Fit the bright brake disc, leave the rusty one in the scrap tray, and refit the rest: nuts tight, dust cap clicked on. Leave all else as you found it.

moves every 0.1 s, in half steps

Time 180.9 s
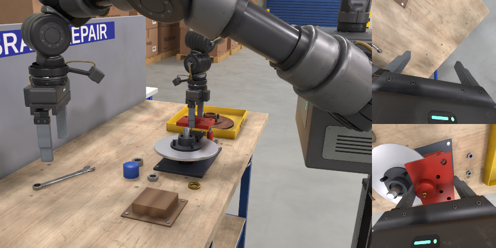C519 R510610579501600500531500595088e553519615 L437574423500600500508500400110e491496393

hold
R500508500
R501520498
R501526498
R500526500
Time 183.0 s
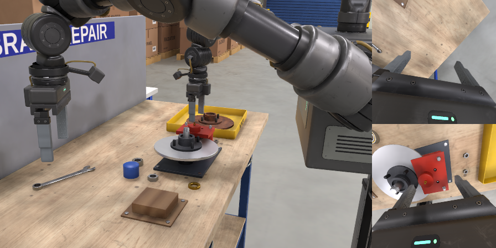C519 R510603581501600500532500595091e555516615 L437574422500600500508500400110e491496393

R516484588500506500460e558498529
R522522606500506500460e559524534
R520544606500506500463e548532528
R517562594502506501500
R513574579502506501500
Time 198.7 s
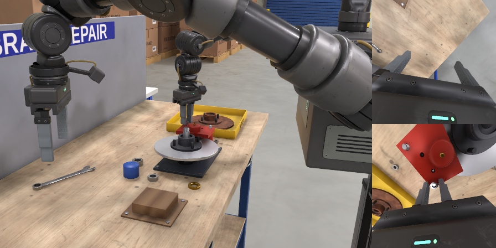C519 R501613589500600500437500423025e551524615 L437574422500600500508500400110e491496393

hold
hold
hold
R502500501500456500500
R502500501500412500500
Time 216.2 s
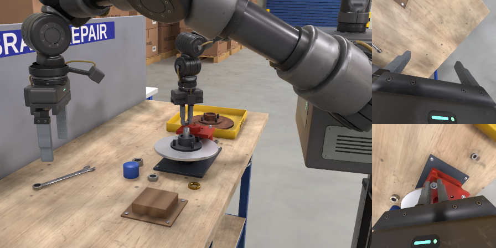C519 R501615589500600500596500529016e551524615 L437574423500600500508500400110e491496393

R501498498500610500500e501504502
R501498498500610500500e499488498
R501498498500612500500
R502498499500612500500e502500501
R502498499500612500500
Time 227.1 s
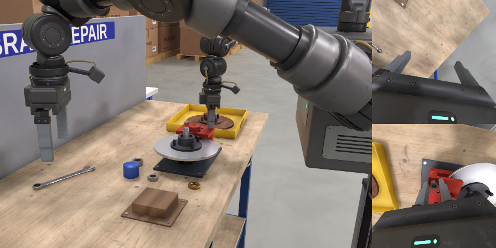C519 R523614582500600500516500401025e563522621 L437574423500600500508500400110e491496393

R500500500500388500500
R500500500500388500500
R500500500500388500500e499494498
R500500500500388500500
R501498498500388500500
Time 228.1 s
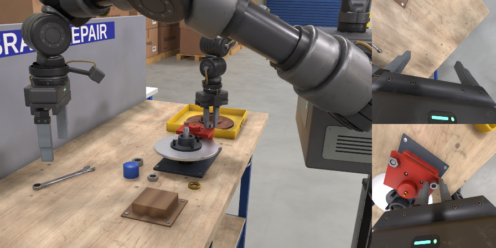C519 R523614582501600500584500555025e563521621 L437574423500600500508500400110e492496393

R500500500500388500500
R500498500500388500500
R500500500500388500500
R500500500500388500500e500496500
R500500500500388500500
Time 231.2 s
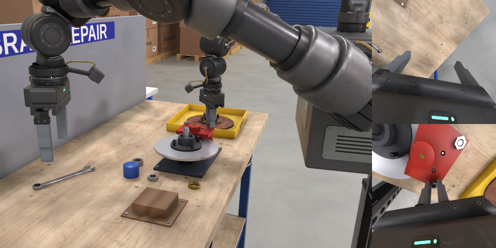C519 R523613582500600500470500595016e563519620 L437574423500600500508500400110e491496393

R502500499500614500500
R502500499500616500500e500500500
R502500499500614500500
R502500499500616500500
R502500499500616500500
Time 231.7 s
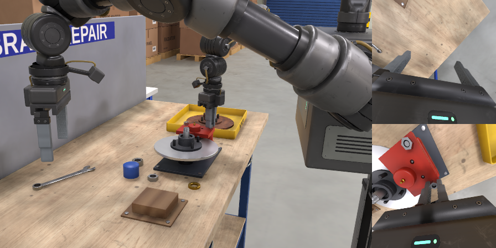C519 R523614582500600500566500575016e563520621 L437574423500600500508500400110e491496393

R502500499500616500500e497498497
R501500498500614500500
R501498498501614498500
R501498498500614500500
R501498498500614500500e500500500
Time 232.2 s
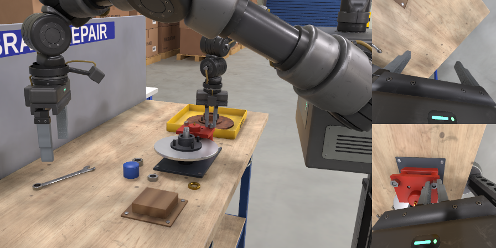C519 R523614582500600500599500484016e563521621 L437574423500600500507500400110e491496393

R501498498500614500500
R501498498500614500500
R501498498500616500500e498502499
R501498498500616500500
R501498498500614500500
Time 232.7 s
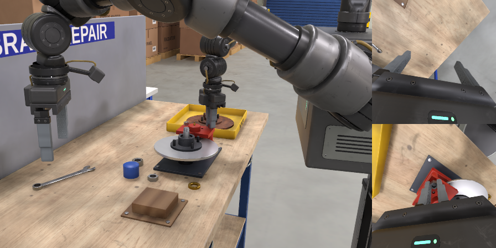C519 R523614582500600500538500408016e563521621 L437574423500600500508500400110e491496393

R501498498500614500500e500500500
R501498498500614500500
R500498500500608500510
R500498500500570500509
R500498500500528500500
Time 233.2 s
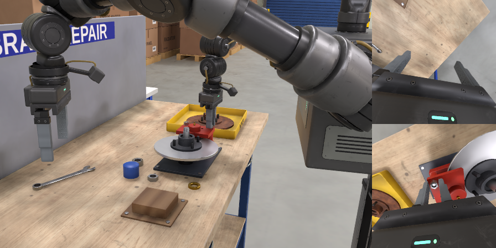C519 R523613582500600500459500409026e563522621 L437574423500600500508500400110e491496393

R500498500500506500500
R500500500
hold
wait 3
R500500500500456500500e499490498
R500500500500412500500
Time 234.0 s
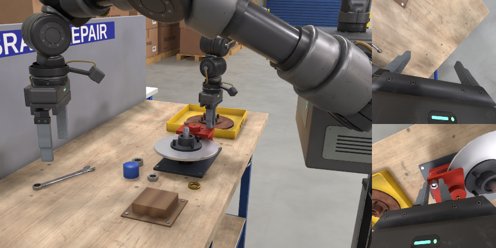C519 R523614582500600500468500405025e563522621 L437574423500600500508500400110e491496393

R500498500500390500500
R501500498500388500500
R501500498500386500500e500496500
R500500500500388500500
R500498500500388500500
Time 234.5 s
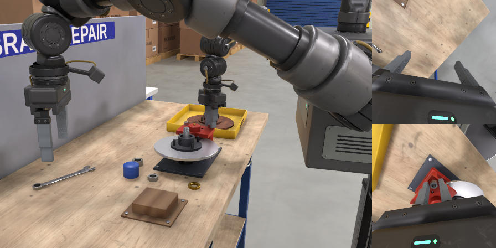C519 R523613582500600500562500421025e563521621 L437574423500600500508500400110e491496393

R500500500500390500500e500498500
R500500500500388500500
R500500500500388500500e499494498
R502500501500388500500
R500500500500388500500
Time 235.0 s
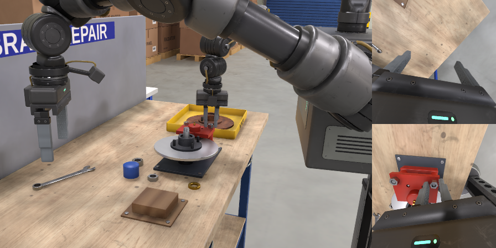C519 R523614582500600500600500509025e563521621 L437574423500600500508500400110e491496393

R500498500500388500500e500496500
R500500500500390500500
R500500500500388500500
R500500500500386500500e499492498
R500500500500388500500
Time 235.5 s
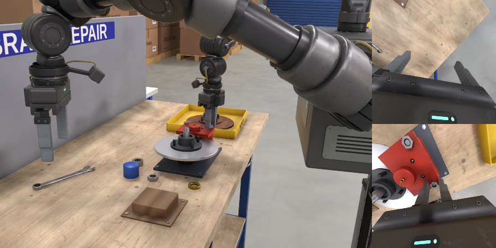C519 R523614582500600500547500588025e563520620 L437574423500600500508500400110e491496393

R500498500500388500500
R502500499500388500500
R502500501500390500500e502496501
R500500500500388500500
R498500499500388500500
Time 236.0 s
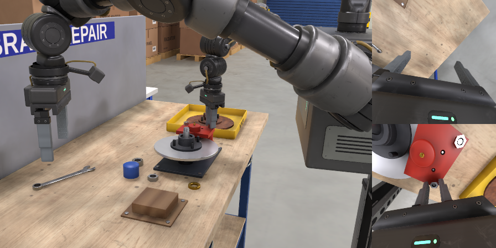C519 R523613582500600500452500588025e563519620 L437574423500600500508500400110e492496393

R500500500500388500500e500496500
R500500500500388500500
R500498500500388500500
R502500501498394499500e502496499
R502500501498418499500
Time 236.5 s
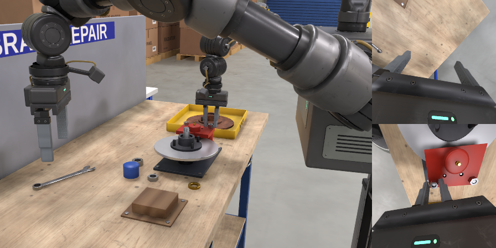C519 R523614582500600500400500508025e563518620 L437574423500600500508500400110e491496393

R500502500500450500500
R501500498500476500500
hold
R500500500
R500500500500500500475
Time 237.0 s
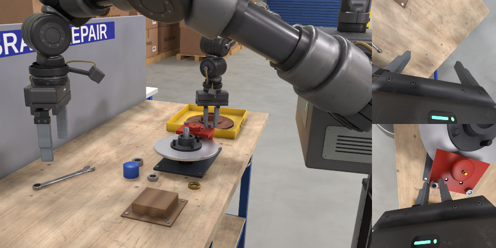C519 R523614582500600500401500485025e563518620 L437574423500600500508500400110e492496393

hold
R500500500
hold
hold
hold
R500500500500546500500
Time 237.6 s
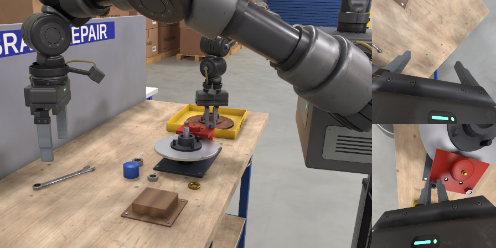C519 R523614582500600500401500485016e563518620 L437574423500600500508500400110e492496393

R500500500500590500500
R500500500500614500500e500502500
R500500500500614500500
R502500501500616500500
R502500501500614500500e500500500
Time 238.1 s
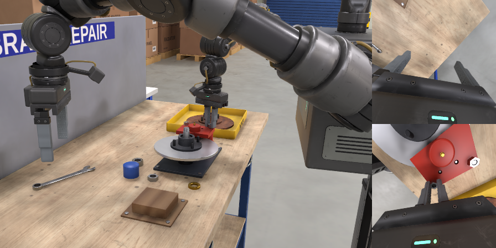C519 R523614582500600500428500569016e563519620 L437574423500600500508500400110e492496393

R502500501500614500500
R502500501500614500500
R502500499500614500500
R502500499500614500500e500500500
R502500499500614500500
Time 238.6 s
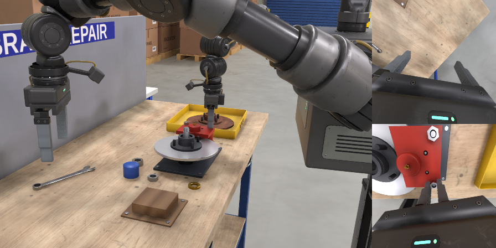C519 R523614582500600500520500598016e563520620 L437574423500600500508500400110e491496393

R502500499500616500500
R502500499500616500500e500500500
R501500498500614500500
R501500498500614500500
R501500498500614500500
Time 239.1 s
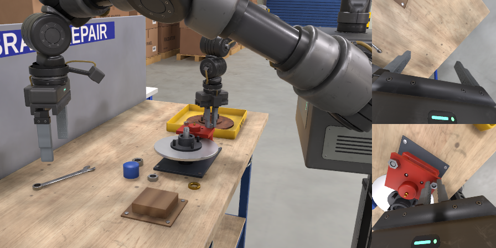C519 R523614582500600500594500534016e563521621 L437574423500600500508500400110e492496393

R501498498500614500500e498500499
R501498498500614500500
R501498498500616500500
R501498498500616500500e500498500
R501498498500614500500
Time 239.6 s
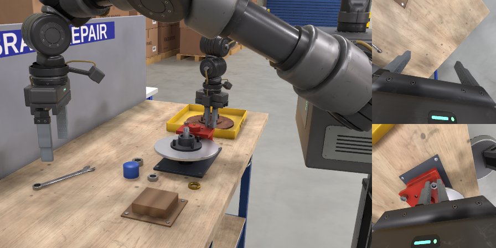C519 R523614582500600500578500438016e563521621 L437574423500600500508500400110e491496393

R501498498500614500500
R501498498500616500500e503500503
R501498498500616500500
R501498498500614500500
R501498498499606502510e502500501
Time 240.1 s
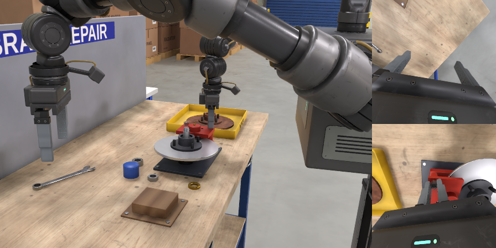C519 R523614582500600500488500401016e563522621 L437574423500600500508500400110e491496393

R500498500500570500509
hold
R500500500500504500500
R500500500
hold
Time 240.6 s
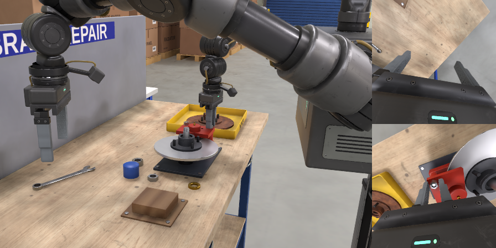C519 R523614582500600500458500409025e563522621 L437574423500600500508500400110e491496393

hold
hold
R500500500500456500500
R500500500500410500500
R500500500500388500500
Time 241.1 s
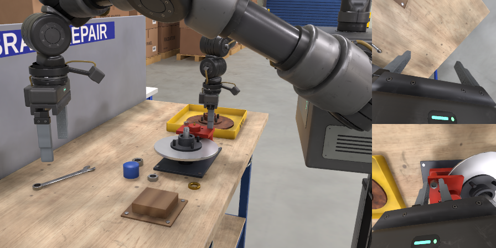C519 R523614582500600500497500400025e563522621 L437574423500600500508500400110e491496393

R500500500500386500500e499494498
R500500500500386500500
R501498498500386500500
R502500499500386500500e500498500
R500500500500386500500
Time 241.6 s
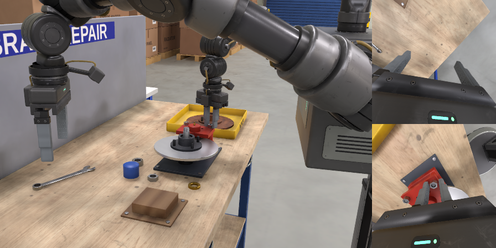C519 R523614582500600500583500445025e563521621 L437574423500600500508500400110e491496393

R500500500500386500500
R500500500500384500500e499494498
R500500500500384500500
R500498500500386500500
R500498500500386500500
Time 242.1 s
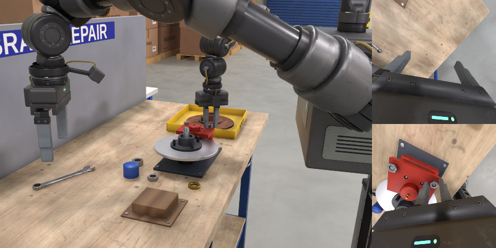C519 R523614582500600500591500542025e563521620 L437574423500600500508500400110e491496393

R500500500500388500500e500494500
R502500501500386500500
R500500500499386502500
R500500500499386502500e504494501
R500500500500386500500
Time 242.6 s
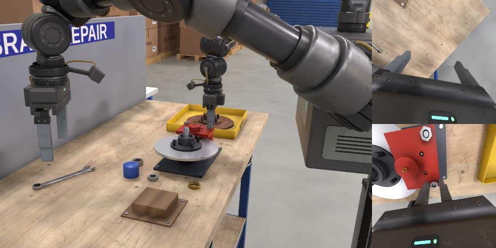C519 R523614582500600500522500597025e563520620 L437574423500600500508500400110e492496393

R500498500500386500500
R500500500500386500500
R500500500500384500500e500496500
R502500501500386500500
R500500500500386500500
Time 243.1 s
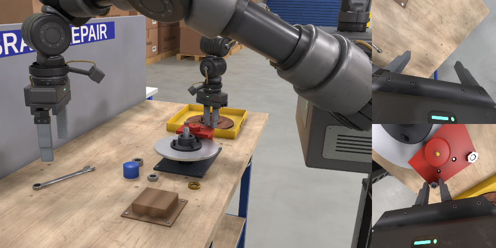C519 R523614582500600500422500563025e563519620 L437574423500600500508500400110e491496393

R500500500500386500500e499496498
R500500500500386500500
R500500500500392500500
R501500498500416500500
R500500500500448500500
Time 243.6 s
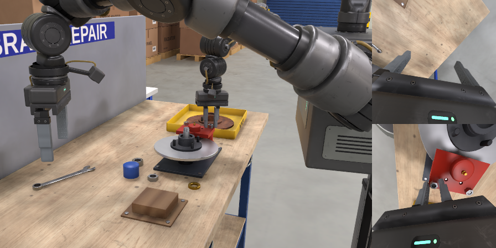C519 R523614582500600500402500481025e563519620 L437574423500600500508500400110e491496393

R500500500500476500500
hold
hold
R502500501500500500475
hold
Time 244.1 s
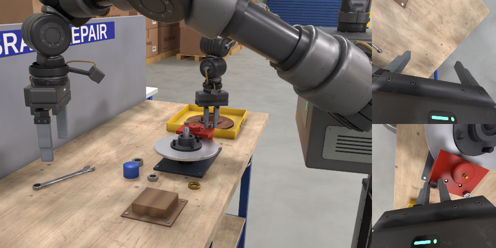C519 R523614582500600500403500474017e563519620 L437574423500600500508500400110e491496393

hold
hold
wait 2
R500500500500546500500e497496497
R500500500500592500500
R500500500500614500500
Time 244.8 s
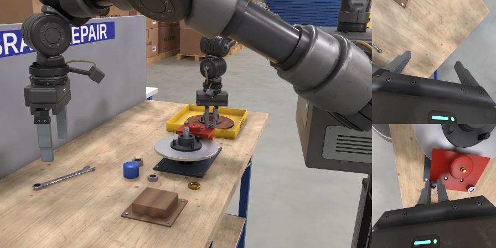C519 R523614582500600500400500505016e563519620 L437574423500600500508500400110e491496393

R500500500500616500500e500500500
R500500500500616500500
R502500501500618500500
R502500501500618500500e500502500
R502500501500616500500
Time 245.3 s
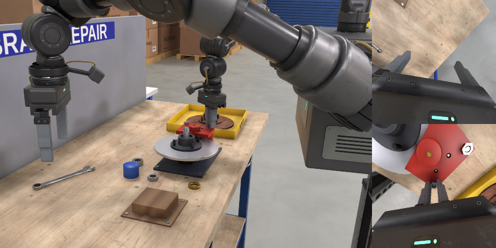C519 R523614582500600500454500589016e563520620 L437574423500600500508500400110e491496393

R502500499500616500500
R502500499500618500500e500502500
R502500499500616500500
R502500499500616500500
R502500499500616500500e500502500
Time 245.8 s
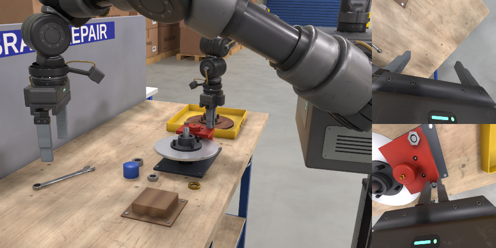C519 R523614582500600500552500585016e563520620 L437574423500600500508500400110e491496393

R501500498500618500500
R501500498500618500500
R501500498500618500500e501498502
R501500498500618500500
R501500498500616500500
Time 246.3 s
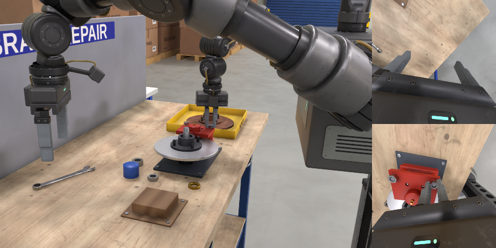C519 R523614582500600500600500498016e563521620 L437574423500600500507500400110e491496393

R501500498500616500500
R501500498500616500500e500500500
R501500498500618500500
R501498498500616500500
R501498498500616500500e500504500
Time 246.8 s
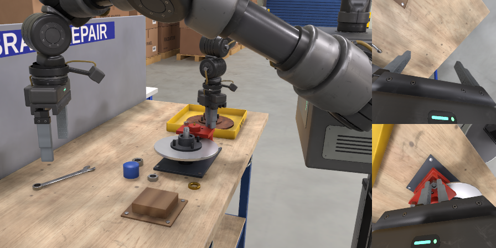C519 R523614582501600500558500418016e563522621 L437574423500600500508500400110e491496393

R501498498500618500500
R501498498502616501500e498498499
R500498500502610501510
R500498500500570500509
R500498500500528500500
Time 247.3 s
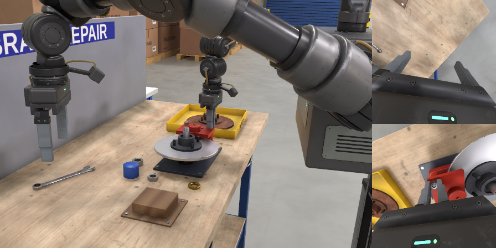C519 R523614582500600500460500408022e563523621 L437574423500600500508500400110e491496393

hold
hold
hold
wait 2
R501500498500456500500
R501500498500412500500e497494497
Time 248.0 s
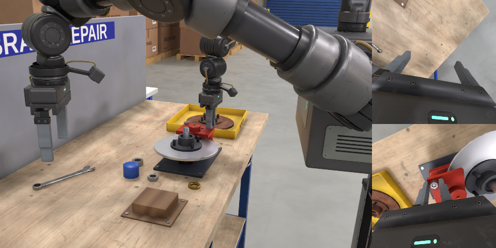C519 R523614582500600500468500405025e563523621 L437574423500600500508500400110e491496393

R500500500500390500500
R500500500500388500500
R500500500500388500500e500496500
R500500500500388500500
R500498500500388500500
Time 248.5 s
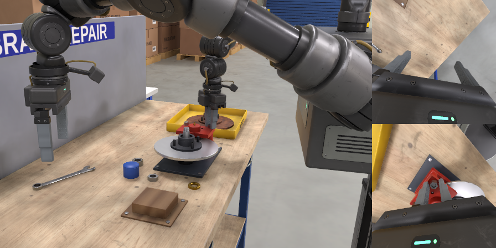C519 R523614582500600500561500421025e563521621 L437574423500600500508500400110e491496393

R500498500500388500500e502494501
R500500500500388500500
R500500500500390500500
R502500501500388500500e500500500
R502500501500388500500
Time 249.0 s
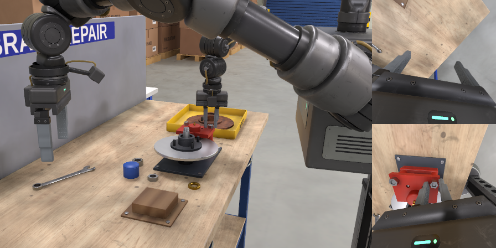C519 R523614582500600500600500508025e563521621 L437574423500600500508500400110e491496393

R500500500500388500500e500496500
R500500500500388500500
R500500500500388500500e499492498
R500500500500388500500
R500498500499388502500
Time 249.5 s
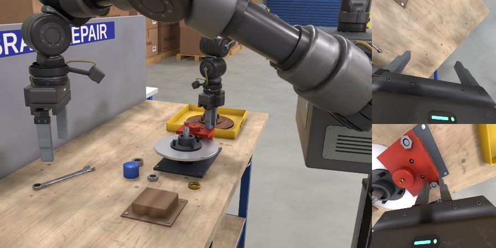C519 R523614582500600500548499588025e562520620 L437574423500600500508500400110e491496393

R500498500500388500500
R500500500500388500500e499494498
R501500498500388500500
R501500498500388500500
R500500500500388500500e500498500
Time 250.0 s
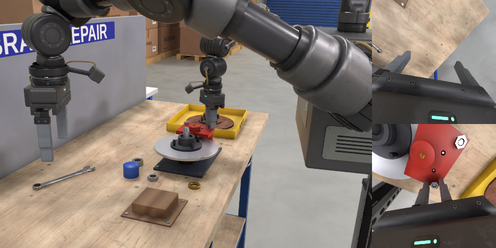C519 R523614582500600500452500588025e562520620 L437574423500600500508500400110e492496393

R500500500500388500500
R500500500500388500500
R502500501500388500500e501496498
R502500501500394500500
R500500500500420500500
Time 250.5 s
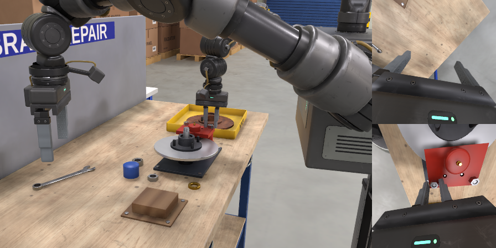C519 R523614582500600500400500509025e563519620 L437574423500600500508500400110e491496393

R500500500500450500500
R500500500500476500500
hold
hold
R500500500500500500475
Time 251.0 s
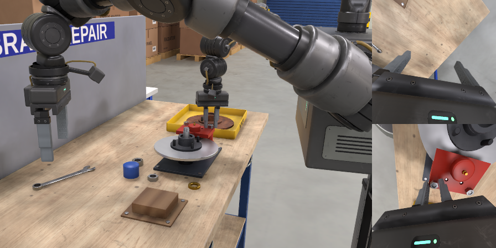C519 R523614582500600500401500485025e563519620 L437574423500600500508500400110e492496393

hold
hold
hold
hold
hold
R500500500500542500500
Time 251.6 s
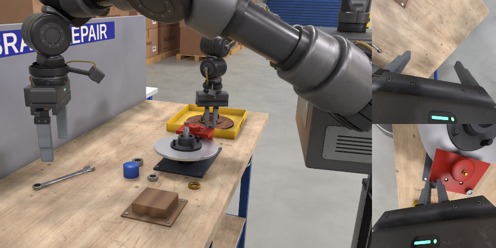C519 R523614582500600500401500488016e563519620 L437574423500600500508500400110e491496393

R500500500500586500500e498498499
R500500500500608500500
R500500500500608500500
R500500500500610500500e500502500
R500500500500610500500
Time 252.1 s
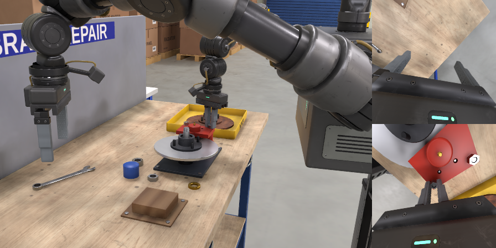C519 R523614582500600500432500573016e562519620 L437574423500600500508500400110e491496393

R502500501500608500500
R502500499500610500500e500500500
R502500499500608500500
R501500498500610500500
R501500498500610500500
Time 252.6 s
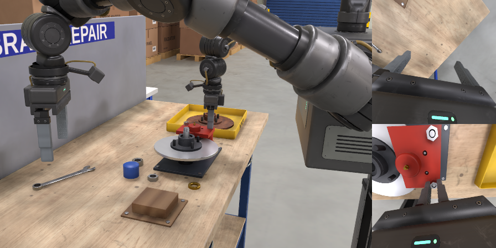C519 R523614582500600500522500598016e562520620 L437574423500600500508500400110e491496393

R501500498500610500500e501502502
R501500498500608500500
R501500498500610500500e500498500
R501500498500608500500
R501500498500608500500
